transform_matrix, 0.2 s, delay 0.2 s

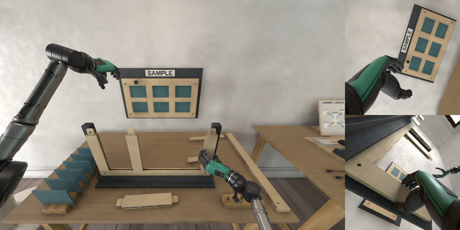R 566 -191 959, 100 -1 1, 1 100 -1, 47, tips 15 14 124, 21 76 125, 3 76 126, -12 78 122, -28 72 109. L 673 296 1323, 62 31 -72, -75 51 -42, 66, tips 15 -6 124, 21 -88 126, 4 -87 126, -12 -88 122, -28 -89 109. Base. Head 0 24. Camera 112 0 1424, 90 0 -44, 0 -100 0
right matrix: 0.013 0.007 1.000 0.566 -0.014 1.000 -0.006 -0.191 -1.000 -0.014 0.013 0.959; gripper: 0.047; thumb: 0.015 0.014 0.124; index: 0.021 0.076 0.125; middle: 0.003 0.076 0.126; ring: -0.012 0.078 0.122; little: -0.028 0.072 0.109
left matrix: -0.236 -0.749 0.619 0.673 -0.802 0.510 0.311 0.296 -0.548 -0.423 -0.721 1.323; gripper: 0.066; thumb: 0.015 -0.006 0.124; index: 0.021 -0.088 0.126; middle: 0.004 -0.087 0.126; ring: -0.012 -0.088 0.122; little: -0.028 -0.089 0.109
base: 0.000 0.000 0.000
head: -0.002 0.418

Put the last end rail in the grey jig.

right matrix: 0.012 0.007 1.000 0.566 -0.014 1.000 -0.006 -0.191 -1.000 -0.014 0.012 0.959; gripper: 0.052; thumb: 0.015 0.011 0.125; index: 0.021 0.079 0.126; middle: 0.003 0.079 0.126; ring: -0.013 0.081 0.122; little: -0.028 0.074 0.109
left matrix: -0.236 -0.749 0.619 0.673 -0.802 0.510 0.310 0.296 -0.548 -0.423 -0.721 1.323; middle: 0.004 -0.088 0.126; ring: -0.013 -0.089 0.122; little: -0.027 -0.089 0.109
